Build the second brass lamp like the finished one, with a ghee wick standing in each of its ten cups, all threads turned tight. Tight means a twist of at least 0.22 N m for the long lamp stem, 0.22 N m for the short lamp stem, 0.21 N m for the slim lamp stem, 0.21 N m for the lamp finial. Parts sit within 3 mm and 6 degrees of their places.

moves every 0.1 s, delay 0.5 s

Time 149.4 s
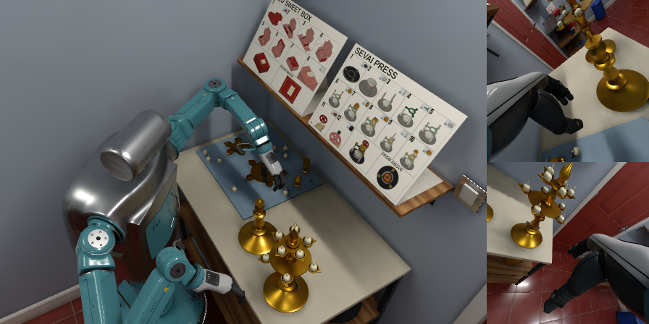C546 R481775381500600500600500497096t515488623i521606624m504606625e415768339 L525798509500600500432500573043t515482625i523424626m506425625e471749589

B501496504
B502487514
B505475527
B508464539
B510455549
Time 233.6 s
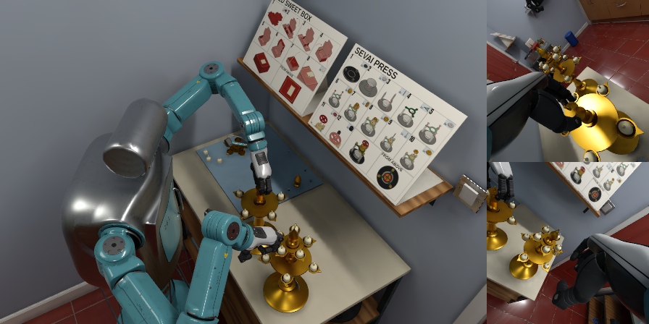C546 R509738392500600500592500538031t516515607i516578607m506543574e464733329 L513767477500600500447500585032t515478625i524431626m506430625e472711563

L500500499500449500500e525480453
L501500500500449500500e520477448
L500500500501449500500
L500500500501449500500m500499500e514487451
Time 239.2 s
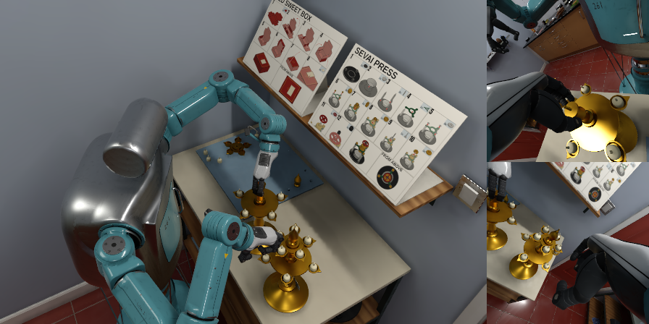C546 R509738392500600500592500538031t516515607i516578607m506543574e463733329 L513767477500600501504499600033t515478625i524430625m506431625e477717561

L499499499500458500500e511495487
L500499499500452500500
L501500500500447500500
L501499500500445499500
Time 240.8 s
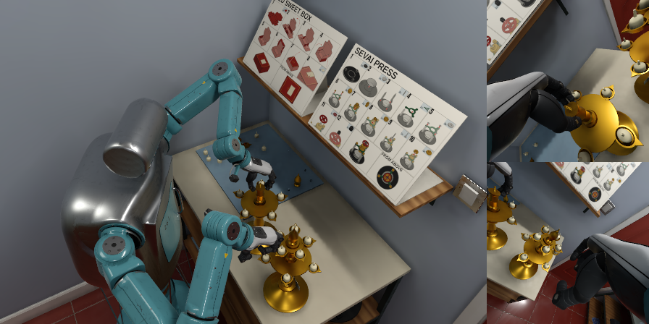C546 R509738392500600500592500538031t516515607i516578607m506543574e464733329 L513767476500600500403501475031t515476624i524430625m507430625e484699541

L500500501499552500500i499506499
L500500500500548499500i499508498m500507498
L501500500499545499500
L501500500499544500500
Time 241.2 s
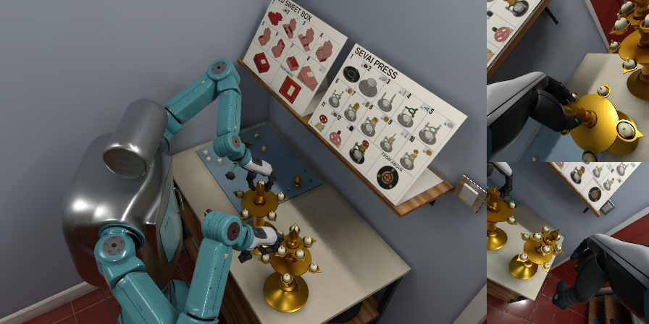C546 R509738392500600500592500538031t516515607i516578607m506543574e463733329 L513767476499600501400499505027t516475624i524433625m507433625e479704552

L501500500500543500500t500488497e507520500
L501500500500543500500e514527496
L500500500500546500500
L500500500500552500500
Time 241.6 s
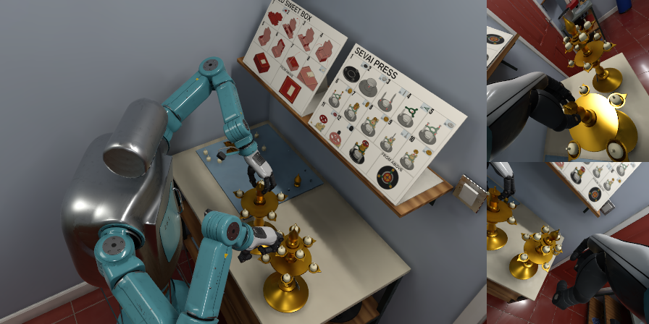C546 R509738392500600500592500538031t516515607i516578607m506543574e464733329 L512767476500600501429500571025t516473624i524433625m506433625e472711563

L500500499500556500500
L500500499500557500500
L500500499501556500500e530503456
L500500499501556500500e525495455
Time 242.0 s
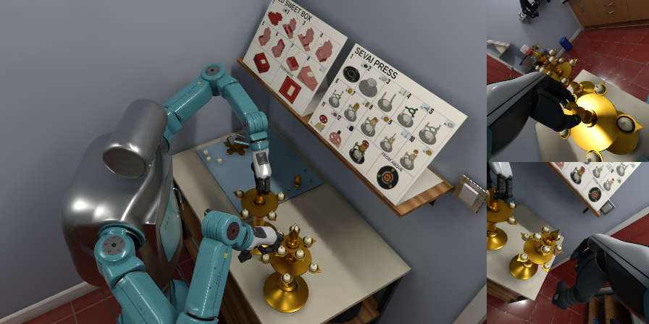C546 R509738392500600500592500538031t516515607i516578607m506543574e464733329 L513767477500600500485500599025t516473624i524434625m506433625e477721562

L499500499501557499500
L499500499501557499500e518495455
L500500499501542500500t498487497i499506499e511490466
L499499499502520500500
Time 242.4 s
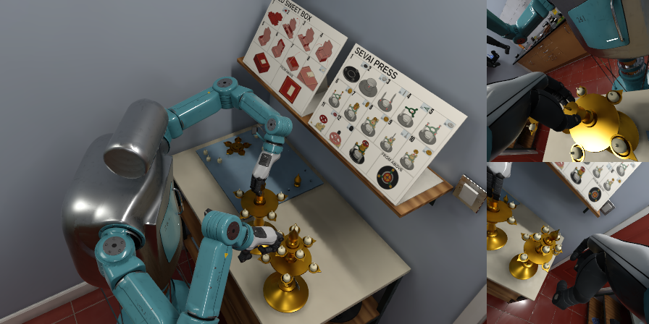C546 R509738392500600500592500538031t516515607i516578607m506543574e464733329 L513767477500600499560501580025t516473624i524434625m506433625e489725547

L499499500
hold
hold
L499500499501498500500t499491498i499504499m500504499
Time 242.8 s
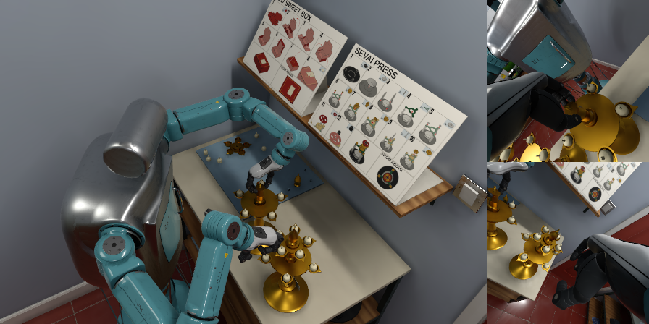C546 R509738392500600500592500538031t516515607i516578607m506543574e464733329 L513767476500600499599500513025t517474624i524434625m507434625e496722530

L499500500501492500500t500497500i500501500m500501500
L500500500501473500500t500501500i500499500m500499500
L500500499501455500500t500501500i500498500m500499500
L500500501500446500500t501501500i500498500m500498500e481498543
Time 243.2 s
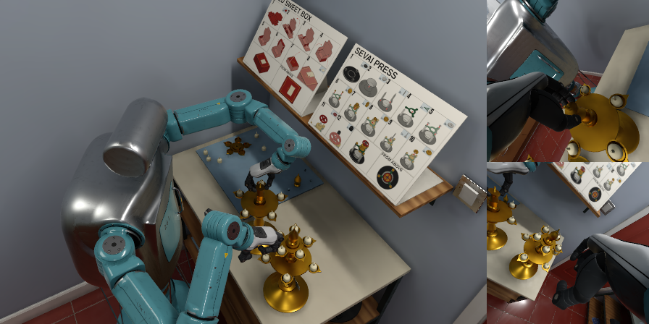C546 R509738392500600500592500538031t516515607i516578607m506543574e463733329 L513767477500600499600500504025t516474625i524434626m507434625e496722529

L500500502500444500500t501502500i500498500m500497500
L499500501500443500500i500498500
L499500500500443500500i500497500e469493542
L500500500500444500500t499500500i500498500
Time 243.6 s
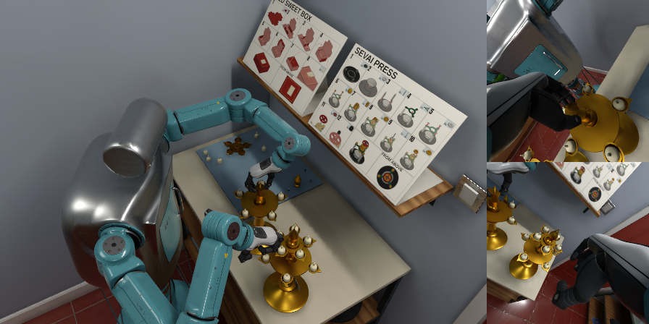C546 R509738392500600500592500538031t516515607i516578607m506543574e463733329 L513767476500600500595500530028t515476625i524433626m507433625e494723537

L500499501499446499500e471485527
L500499500499451499500e475478519
L499500500499456500500i500501500
L499500500499458500500
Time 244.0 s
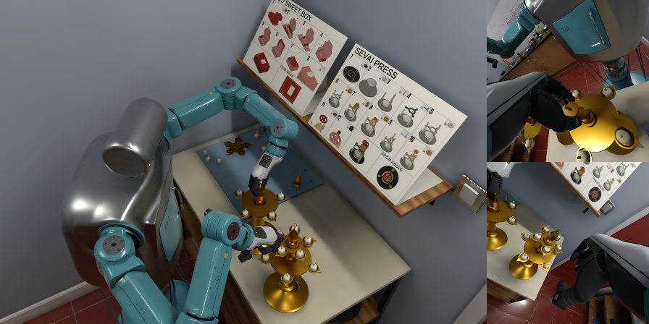C546 R509738392500600500592500538031t516515607i516578607m506543574e463733329 L513767476500600501543499590033t516478625i524430626m507430625e483720555

L500500500500458500500
L500499500500459500500
L500500499500455500500e513494486
L500500499500449500500
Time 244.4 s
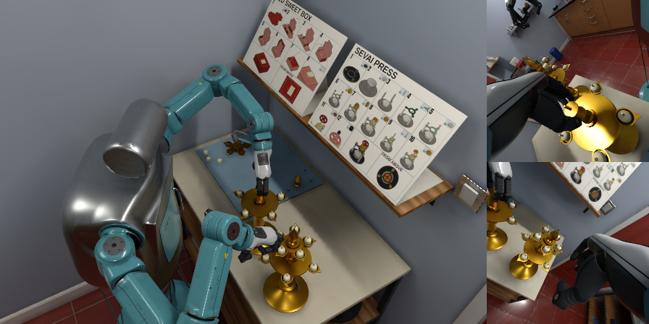C546 R509738392500600500592500538031t516515607i516578607m506543574e463733329 L513767477500600501469500595033t515478625i524429626m507430625e473713563

L501500499500445499500
L501499500500443499500
L500499500500455499500
L500500500501478500500e510491477
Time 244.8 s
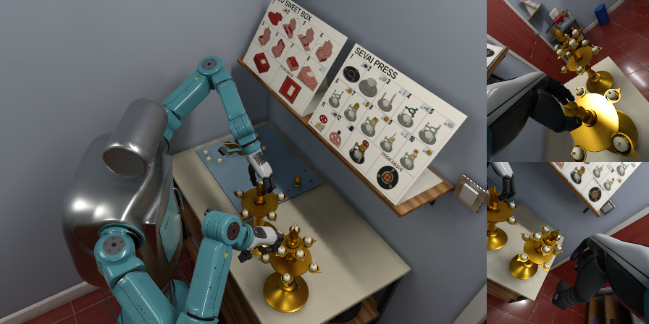C546 R509738392500600500592500538031t516515607i516578607m506543574e463733329 L512767477500600501420499560033t515478625i524430626m507430625e474708560

L500500500501494500500
hold
hold
L500501500500501501500t500495500i500505500m500503500
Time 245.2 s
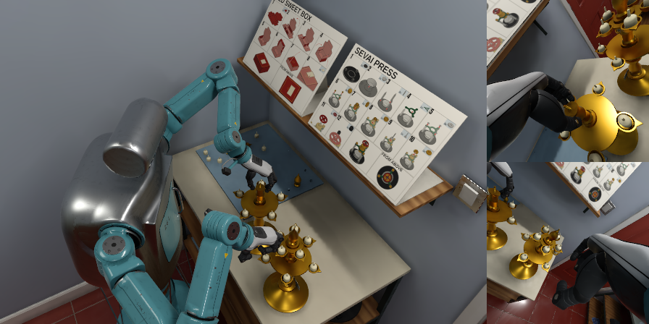C546 R509738392500600500592500538031t516515607i516578607m506543574e463733329 L513767476500600499401500487033t515478625i524430626m507430625e484702544

L500501500500503501500t500493500i500507500m500505500
L500500500500506500500t500493500i500507500m500505500
L500500500500511500500t500497499i499503499m500501499
L500500500500528500500t500492497i499504498m500503498
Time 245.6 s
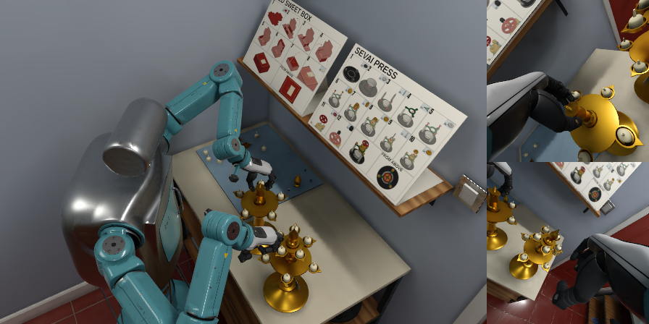C546 R509738392500600500592500538031t516515607i516578607m506543574e463733329 L513767476501600500403501475033t515478625i524430626m507430625e485701541

L500500500500545500500t501487496i499507498m500505498e478516541
L499500501499552500500t501484496i499508498m500506498
L500499501499551500500t501485496
L500499500500548500500t500487497
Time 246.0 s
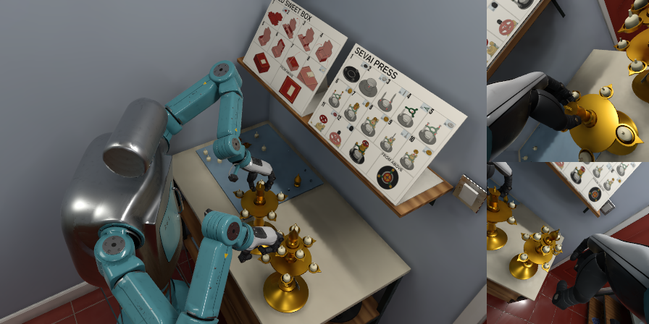C546 R509738392500600500592500538031t516515607i516578607m506543574e463733329 L513767476500600500402500482027t515475625i525434626m507433626e484702544

L500499500500545500500e490512514
L501499500499543500500
L501499500499543500500e506519500
L501499500499543500500e512527495
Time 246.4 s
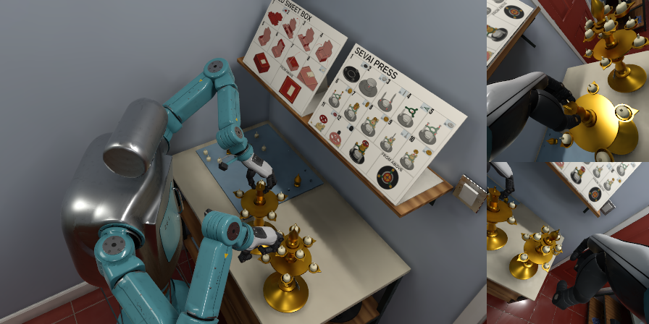C546 R509738392500600500592500538031t516515607i516578607m506543574e463733329 L513767477500600500410500543024t516473624i524434626m507433625e475710560

L500499500500546500500
L500499500500551500500
L500499499500555500500
L500499499500557500500
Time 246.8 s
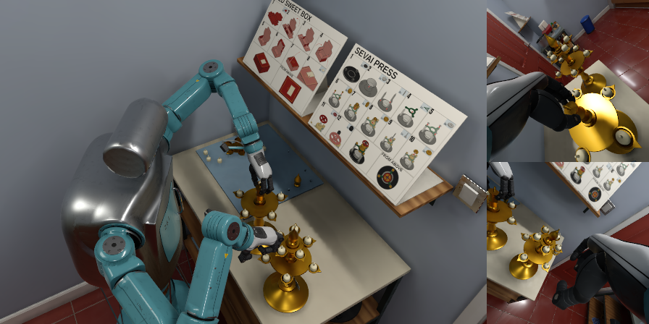C546 R509738392500600500592500538031t516515607i516578607m506543574e463733329 L513767477500600500455499589025t516473624i524434626m507433625e473716564

L500499499500557499500e529505458
L500500499501556500500e526495454
L499499499501556500500
L499499499501556500500e518495455
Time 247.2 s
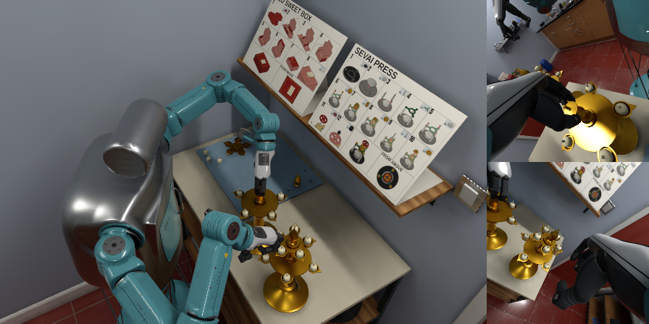C546 R509738392500600500592500538031t516515607i516578607m506543574e464733329 L513767477500600500523500597025t516473624i524434626m507433625e483724556

L499499499501543500500e512492465
L499499499502521499500
hold
hold
